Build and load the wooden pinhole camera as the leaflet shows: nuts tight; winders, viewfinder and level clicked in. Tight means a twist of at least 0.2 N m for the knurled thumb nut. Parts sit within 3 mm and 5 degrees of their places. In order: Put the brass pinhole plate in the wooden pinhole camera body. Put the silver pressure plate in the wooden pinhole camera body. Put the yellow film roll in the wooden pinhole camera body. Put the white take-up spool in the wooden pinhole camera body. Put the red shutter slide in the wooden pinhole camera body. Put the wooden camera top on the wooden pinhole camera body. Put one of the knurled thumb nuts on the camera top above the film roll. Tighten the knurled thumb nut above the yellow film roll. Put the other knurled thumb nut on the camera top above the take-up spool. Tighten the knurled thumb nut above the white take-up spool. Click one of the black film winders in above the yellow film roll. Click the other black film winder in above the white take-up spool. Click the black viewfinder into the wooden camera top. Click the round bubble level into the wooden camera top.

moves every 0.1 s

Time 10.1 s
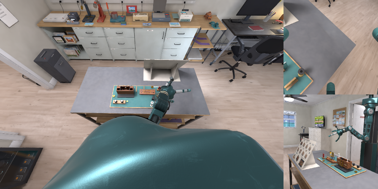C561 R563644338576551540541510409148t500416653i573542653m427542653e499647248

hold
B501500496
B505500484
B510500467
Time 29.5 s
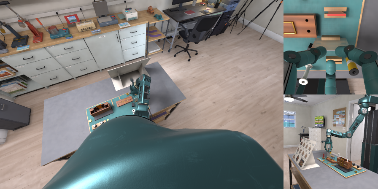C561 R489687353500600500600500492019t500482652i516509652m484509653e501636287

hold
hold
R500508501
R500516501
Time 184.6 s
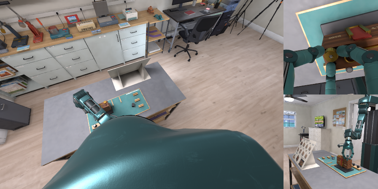C561 R395681321500600500597500475027t500479652i518510652m480512652e462634274

R500500501500457500500
R500500501500450500500m500500501
R500500501500451500500t500502501i499499501m501500501
R500500500499461500500t500504501i497498501m503498501
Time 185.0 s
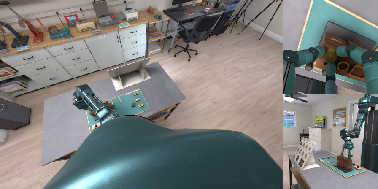C561 R395681321500600501591499541025t500480653i517510652m481511652e459629281

R500500500499474501500t500504500m504498500
R500501500499487500500i499500500m504498500
R500501500500497500500t500505498i493496497m506497498
R500501501500507500500t500514493i482490489m516491491
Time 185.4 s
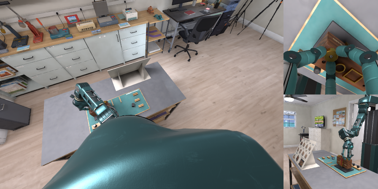C561 R394681321500600500584500555021t500482653i516509653m483510653e456626285

R500501501500516500500t500522488i473484481m526485482
R500501501500525500500t500523487i471483479m528484480
R501500500501531500500
R501500500500534500500i472484480
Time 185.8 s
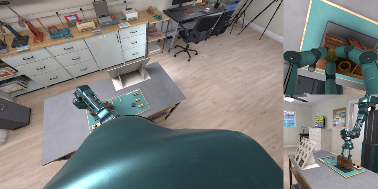C561 R395681321500600500598500522018t500483652i515509652m485509651e460630280

R501500500500535500500
R500500500500535500500
R500500500500534500500
R500500500500529500500
